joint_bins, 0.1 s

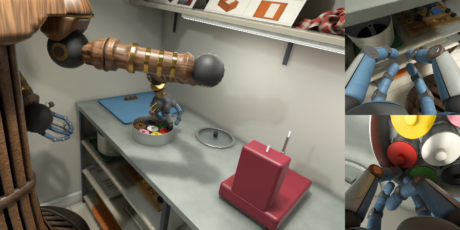R joints 72 91 -113 129 56 -78 19, 559 -418 883, 24 -24 -94, 71 70 0, 10, tips 0 -15 179, -26 0 121, 0 15 178, -40 0 179. L joints 81 -57 -16 134 40 -108 19, 350 66 763, 57 -66 -49, -32 -73 60, 29, tips 0 25 178, 24 0 178, 0 -24 178, -24 0 178. Torso joints 323. Base. Camera -539 -890 1495, 84 35 -42, 43 -89 12

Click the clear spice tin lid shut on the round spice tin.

129 130 130 129 130 127 128 14 128 128 128 128 128 128 128 128 128 128 128 128 128 128 128 128 128 128 128 38 128 128 128 128 128 128 128 128 128 128 128 128 128 128 128 128
